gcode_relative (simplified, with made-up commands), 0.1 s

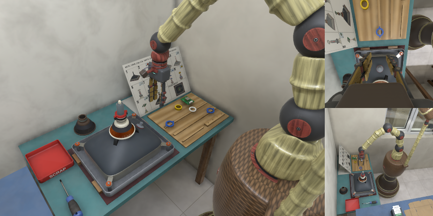R 580 -46 209, 1 1 -100, -98 18 0, 48. Base. Camera 81 609 834, 45 -63 -63, -79 -61 5

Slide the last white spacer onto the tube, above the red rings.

G91 G1 X-4.1 Y-21.3 Z-9.7 A-0.1 B-0.1 C-0.4 S48.2
